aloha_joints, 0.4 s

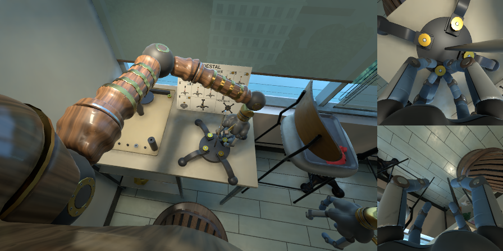R joints 107 89 -128 135 60 -65 -55, 304 -500 933, 0 0 -100, 0 100 0, 80, tips 0 -50 179, 50 0 179, 0 50 179, -50 0 179. L joints 9 82 -113 88 92 -82 7, 556 -41 929, -21 22 -95, -27 92 27, 31, tips 0 25 179, 26 0 179, -1 -25 178, -24 1 177. Torso joints 469. Base. Camera 102 18 1700, 52 17 -84, 31 -95 0
[0.151, 1.425, -1.967, 1.534, 1.604, -1.424, 0.127, 0.16, 0.000, 0.025, 0.179, 0.026, 0.000, 0.179, -0.001, -0.025, 0.178, -0.024, 0.001, 0.177, 1.868, 1.549, -2.237, 2.353, 1.048, -1.133, -0.958, 0.41, 0.000, -0.050, 0.179, 0.050, 0.000, 0.179, 0.000, 0.050, 0.179, -0.050, 0.000, 0.179, 0.469, 0.000, 0.000, 0.000]

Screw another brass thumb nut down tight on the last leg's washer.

[0.145, 1.443, -1.972, 1.538, 1.619, -1.422, 0.398, 0.17, 0.000, 0.026, 0.178, 0.026, 0.001, 0.179, 0.000, -0.026, 0.179, -0.026, 0.000, 0.179, 1.867, 1.547, -2.240, 2.351, 1.045, -1.132, -0.958, 0.41, 0.000, -0.050, 0.179, 0.050, 0.000, 0.179, 0.000, 0.050, 0.179, -0.050, 0.000, 0.179, 0.471, 0.000, 0.000, 0.000]
